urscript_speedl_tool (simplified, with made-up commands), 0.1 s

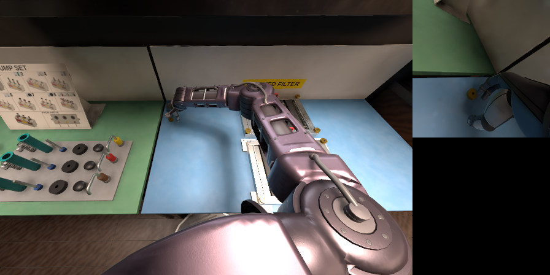R -160 520 473, 0 100 -1, -66 1 75, 37, tips 13 15 104, 20 64 105, 5 64 105, -8 34 55, -18 32 50. Base. Head -20 56. Camera 574, 0 83 56, 100 0 0

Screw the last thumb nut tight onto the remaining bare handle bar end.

speedl(in_tool([0.018, 0.113, 0.040, 0.02, 0.01, 0.09]), a=5)
rq_move(139)
set_thumb([0.000, 0.000, 0.000])
set_index([0.000, 0.000, 0.000])
set_middle([0.000, 0.000, 0.000])
set_ring([0.000, 0.000, 0.000])
set_little([0.000, 0.000, 0.000])
set_base([0.000, 0.000, 0.00])
set_head([0.00, 0.00])
